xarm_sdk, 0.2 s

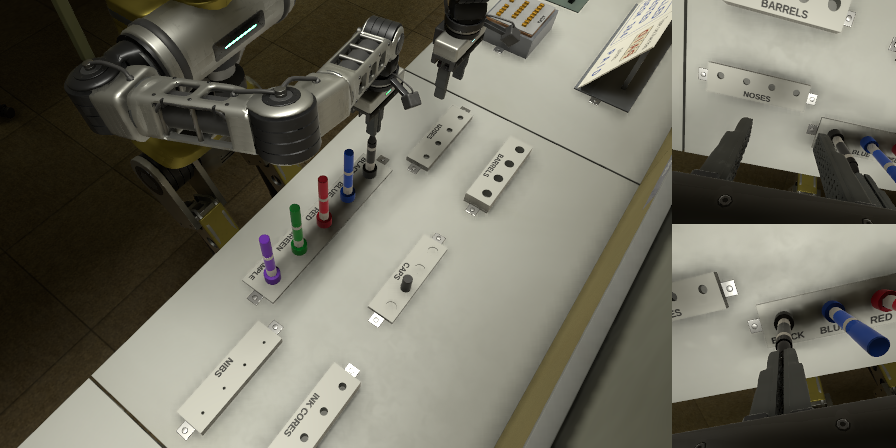R 296 139 152, 0 0 -100, 0 -100 0, 3. L 376 277 212, 0 0 -100, 0 -100 0, 60. Base. Camera 667 -479 906, -33 43 -84, 80 60 0
right.set_servo_cartesian([296.1, 139.3, 152.5, -179.9, 0.2, 0.1])
right.set_gripper_position(21)
left.set_servo_cartesian([376.1, 277.2, 212.4, 179.8, -0.1, -0.2])
left.set_gripper_position(462)
base.move(0.0, 0.0, 0.0)

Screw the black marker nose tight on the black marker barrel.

right.set_servo_cartesian([296.1, 139.3, 147.5, -179.9, 0.2, 0.1])
right.set_gripper_position(0)
